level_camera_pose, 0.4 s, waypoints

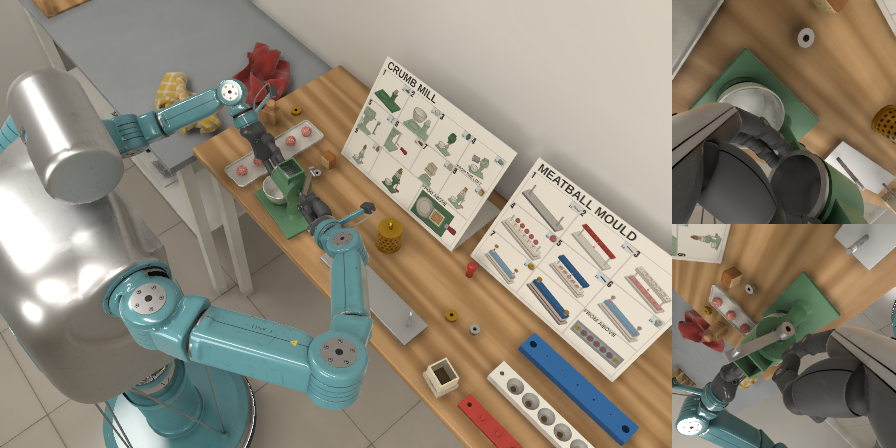R -70 1042 796, -57 -22 79, -4 97 24, 0, tips 32 78 94, 29 110 121, 5 40 64. L -119 1149 941, 55 1 -84, -2 -100 -3, 61, tips 15 -9 124, 24 -85 125, 6 -85 125. Base. Camera 2150, 1 83 56, 100 -1 0
R482761449443478579496597524000t500500500i500500500m500500500 L470787485555501416498400497061t500500500i500500500m500500500 B500500500

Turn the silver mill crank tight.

R477760456443476579493597524000t501500500 L470787485555501416498400497046t501483499i499508500m500508499
